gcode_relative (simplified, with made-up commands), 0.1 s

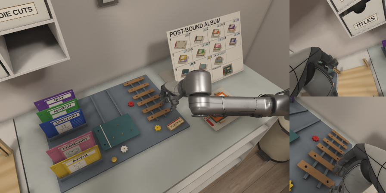R 515 -370 839, 0 0 -100, 92 -39 0, 29, tips 15 28 134, 25 73 136, 6 74 135, -12 74 132. L 673 251 1166, 0 0 -100, -100 0 0, 104, tips 9 10 133, 25 -112 135, 7 -113 135, -11 -113 131. Base. Camera 280 118 1473, 40 -54 -74, -81 -59 0

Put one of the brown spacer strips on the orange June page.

T1 G91 G1 X0.0 Y-0.4 Z-1.5 A0.0 B0.0 C0.0 S28.9
